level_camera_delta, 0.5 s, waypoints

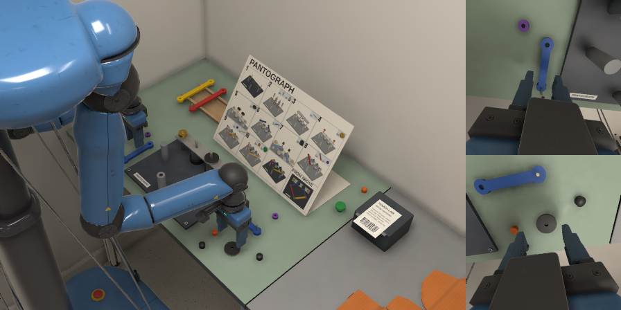R 3 1302 979, 0 100 1, 67 1 -74, 62. L -295 1303 1341, 0 100 0, 63 0 -77, 34. Base. Camera 2146, 0 72 70, 100 0 0

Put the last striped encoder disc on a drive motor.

R502509494499500500500 L500500500 B500500500
